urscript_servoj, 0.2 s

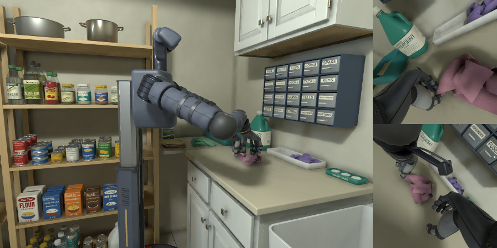R joints 65 28 -82 106 45 -62 39, 508 15 992, 0 0 -100, 75 66 0, 39, tips 15 20 124, 21 74 125, 4 74 125, -13 75 122, -28 77 109. L joints 67 40 -96 111 36 -100 127, 486 212 930, 0 0 -100, -62 -78 0, 12, tips 16 -32 125, 21 -57 126, 4 -62 125, -13 -58 122, -28 -59 109. Torso joints 807. Base. Camera 288 -1078 1286, -9 99 -13, 100 10 1
servoj([1.1381, 0.4862, -1.4295, 1.8416, 0.7909, -1.0823, 0.6887]) # right
rq_move(151) # right
set_thumb([0.015, 0.020, 0.124]) # right
set_index([0.021, 0.074, 0.125]) # right
set_middle([0.004, 0.074, 0.125]) # right
set_ring([-0.013, 0.075, 0.122]) # right
set_little([-0.028, 0.077, 0.109]) # right
servoj([1.1655, 0.7060, -1.6780, 1.9420, 0.6220, -1.7432, 2.2137]) # left
rq_move(223) # left
set_thumb([0.016, -0.032, 0.125]) # left
set_index([0.021, -0.057, 0.126]) # left
set_middle([0.004, -0.062, 0.125]) # left
set_ring([-0.013, -0.058, 0.122]) # left
set_little([-0.028, -0.059, 0.109]) # left
set_torso([0.807])
set_base([0.000, 0.000, 0.0000])

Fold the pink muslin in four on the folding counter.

set_thumb([0.015, 0.021, 0.124]) # right
rq_move(246) # left
set_thumb([0.015, -0.037, 0.125]) # left
set_index([0.021, -0.051, 0.126]) # left
set_middle([0.004, -0.058, 0.125]) # left
set_ring([-0.013, -0.053, 0.122]) # left
set_little([-0.028, -0.054, 0.109]) # left
set_base([0.000, 0.000, -0.0001])
